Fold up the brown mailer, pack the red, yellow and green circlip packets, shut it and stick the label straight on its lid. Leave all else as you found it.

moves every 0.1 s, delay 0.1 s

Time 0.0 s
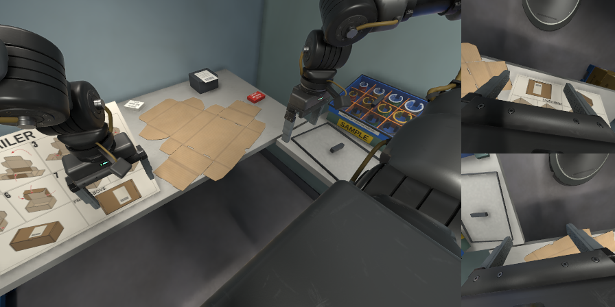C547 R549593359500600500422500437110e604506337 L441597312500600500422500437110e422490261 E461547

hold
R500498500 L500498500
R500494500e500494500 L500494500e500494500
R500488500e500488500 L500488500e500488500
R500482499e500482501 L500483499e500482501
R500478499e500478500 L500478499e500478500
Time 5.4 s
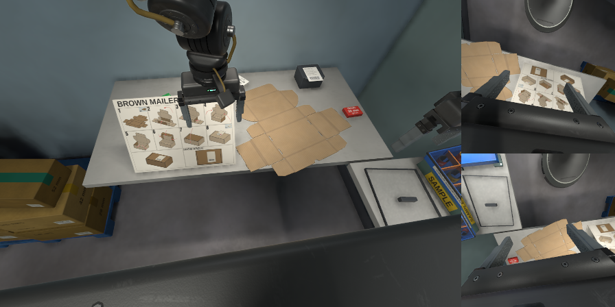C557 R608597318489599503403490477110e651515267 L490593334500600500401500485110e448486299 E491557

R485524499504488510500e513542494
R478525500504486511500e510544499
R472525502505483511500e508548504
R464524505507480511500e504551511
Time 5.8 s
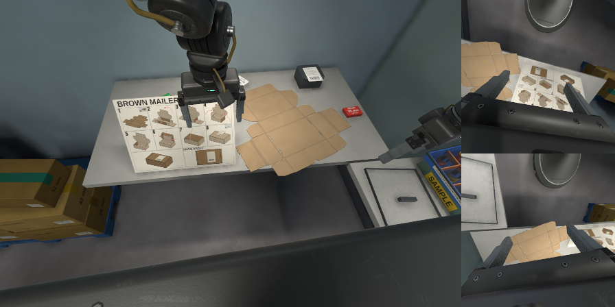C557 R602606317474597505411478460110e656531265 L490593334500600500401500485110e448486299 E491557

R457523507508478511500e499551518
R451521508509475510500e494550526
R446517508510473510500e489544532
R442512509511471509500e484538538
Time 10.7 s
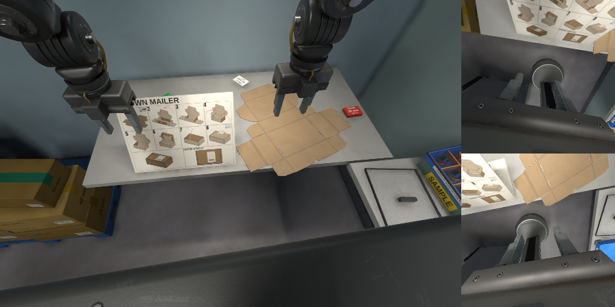C557 R538595344500600500599500515059e595507327 L435595328500600500600500508060e390498294 E491557

L491500499
hold
hold
hold
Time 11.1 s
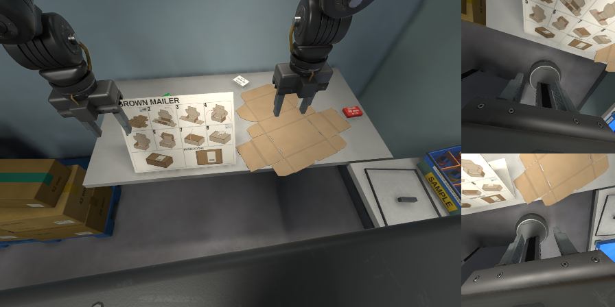C557 R538595344500600500599500515059e595507327 L430596327501600500599499515060e386499292 E491557

hold
B500500498
B500500492
B500500482
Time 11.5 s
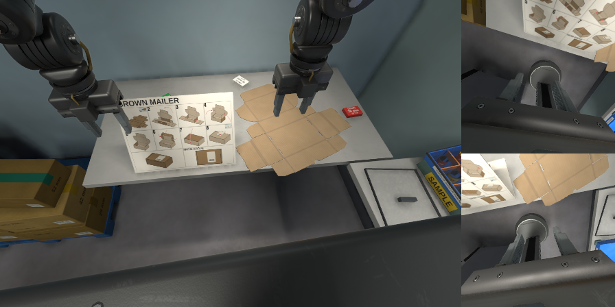C557 R538595344500600500599500515059e595507327 L430596327500600500599500515060e386499292 E491557

B500500472
R503500500 B500500463
B500500455
R502500500 L502499500 B500500448
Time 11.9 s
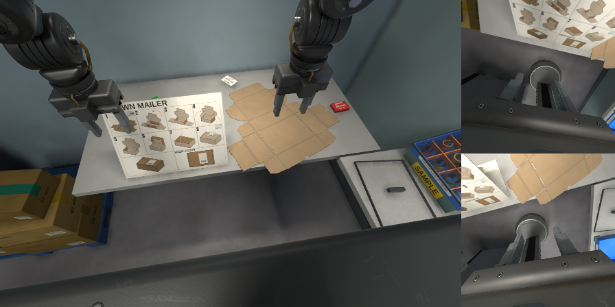C557 R539595344500600500599500515059e595507327 L430596327500600500599500515060e386499292 E491557

B500500442
R501500499 L501500500 B500500436
L501500500 B500500430
B500500426
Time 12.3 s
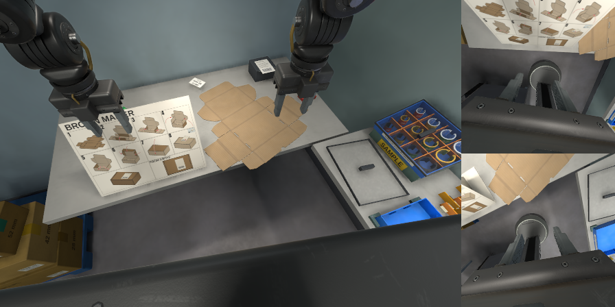C557 R539595344500600500599500515059e595507327 L430596327500600500599500515060e386499292 E491557

B500500423
B500500420
R501500499 B500500420
B500500419
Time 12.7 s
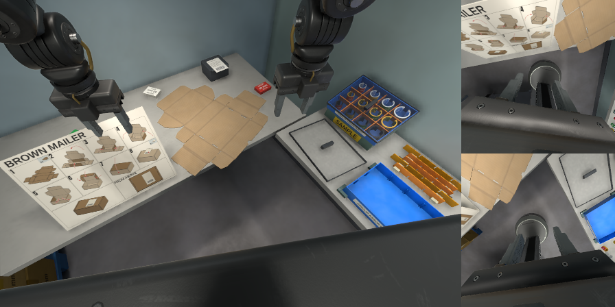C557 R539596343500600500599500515059e595507327 L430596327500600500599500515060e386499292 E491557

B500500420
B500500423
B500500425
B500500429
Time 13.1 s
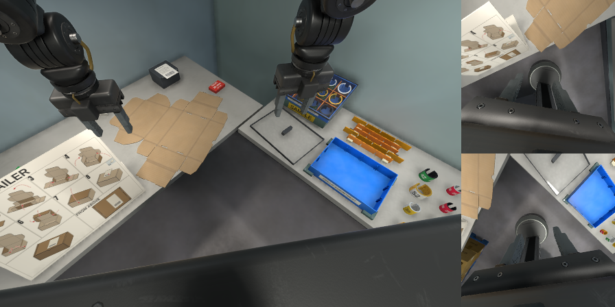C557 R539596343500600500599500515059e595507327 L430596327500600500599500515060e386499292 E491557

B500500435
B500500442
R499499500 B500500450
R498499500 B500500458
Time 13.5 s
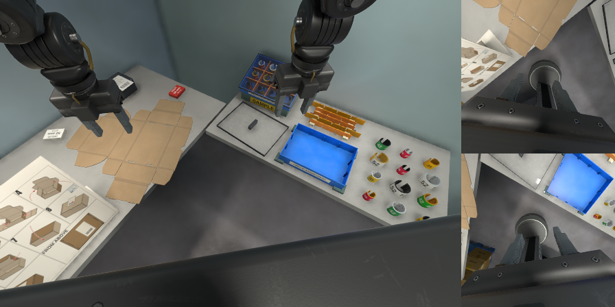C557 R539596343500600500599500515059e595507327 L430596327500600500599500515060e386499292 E491557

L498500499 B500500465
B500500475
B500500484
R498500500 L498500499 B500500492
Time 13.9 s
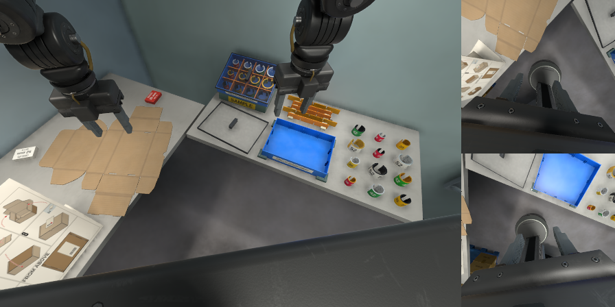C557 R539595344500600500599500515059e595507327 L430596327500600500599500515060e386499292 E491557

B504500498
B512500501
B522500501
B532500501
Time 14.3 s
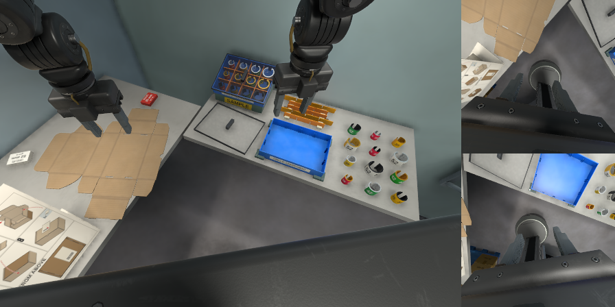C557 R538595344500600500599500515059e595507329 L430595328500600501599500515060e385499293 E491557

B541500501
B548500501
B554500501
B560500501
